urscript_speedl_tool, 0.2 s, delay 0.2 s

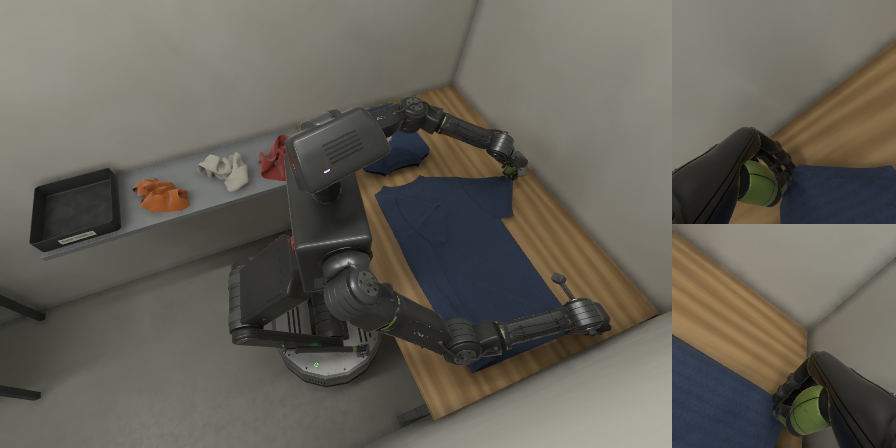R 683 999 301, 5 100 1, 96 -5 26, 0, tips 14 35 124, 21 48 125, 2 47 126, -13 47 122, -28 49 109. L 615 970 810, 5 100 3, -93 5 -37, 0, tips 16 -48 120, 24 -57 125, 4 -55 124, -12 -52 122, -28 -53 110. Base. Camera 1042, -1 84 53, 100 1 0

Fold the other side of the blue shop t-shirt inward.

speedl(in_tool([0.000, -0.011, -0.020, -0.07, 0.01, 0.00]), a=5) # right
rq_move(255) # right
set_thumb([0.000, 0.000, 0.000]) # right
set_index([0.000, 0.000, 0.000]) # right
set_middle([0.000, 0.000, 0.000]) # right
set_ring([0.000, 0.000, 0.000]) # right
set_little([0.000, 0.000, 0.000]) # right
speedl(in_tool([-0.003, 0.060, -0.102, 0.07, 0.00, 0.00]), a=5) # left
rq_move(255) # left
set_thumb([0.000, 0.000, 0.000]) # left
set_index([0.000, 0.000, 0.000]) # left
set_middle([0.000, 0.000, 0.000]) # left
set_ring([0.000, 0.000, 0.000]) # left
set_little([0.000, 0.000, 0.000]) # left
set_base([0.000, 0.000, 0.00])
